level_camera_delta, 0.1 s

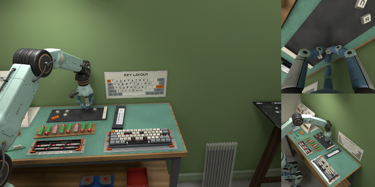R -311 681 1011, -1 100 -1, -40 0 91, 14, tips 0 -15 147, 12 7 147, -14 8 146. Base. Camera 716, 0 50 86, 100 -1 0

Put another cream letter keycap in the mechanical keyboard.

R517468484500507500487t500503499i496497498m504497498 B500500500
